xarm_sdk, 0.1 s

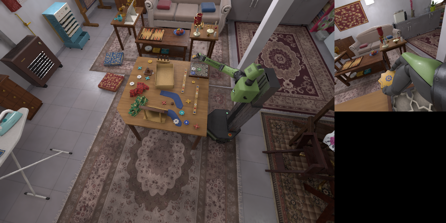R 525 -675 153, 65 -39 -65, -52 -85 0, 33, tips 15 14 124, 15 79 125, 7 45 62, -10 43 56. Base. Camera 725 966 1482, 7 -49 -87, -100 -9 -3
arm.set_servo_cartesian([525.3, -675.1, 153.5, 179.9, -49.3, -31.2])
arm.set_gripper_position(288)
arm.move_thumb(14.9, 14.3, 124.3)
arm.move_index(14.7, 78.8, 125.4)
arm.move_middle(6.6, 44.9, 62.2)
arm.move_ring(-9.9, 43.3, 55.6)
base.move(0.0, 0.0, 0.0)

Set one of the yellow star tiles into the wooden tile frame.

arm.set_servo_cartesian([520.5, -660.5, 113.2, 179.4, -47.6, -29.6])
arm.set_gripper_position(156)
arm.move_thumb(16.0, 31.6, 122.3)
arm.move_index(16.1, 60.4, 122.4)
arm.move_middle(6.6, 44.9, 62.1)
arm.move_ring(-9.9, 43.4, 55.6)
base.move(-0.2, 0.0, 0.0)
